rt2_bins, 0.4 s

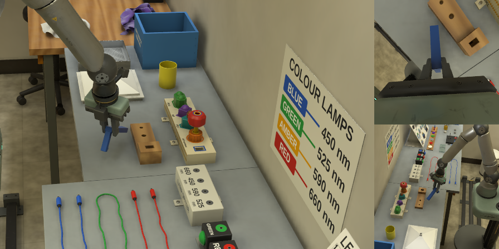R 436 69 90, 12 24 -96, 82 -58 -4, 21. Base. Camera 257 -1393 1002, 22 83 -52, 97 -22 6

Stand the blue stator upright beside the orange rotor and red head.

0 131 129 162 143 147 78 229 128 128 128
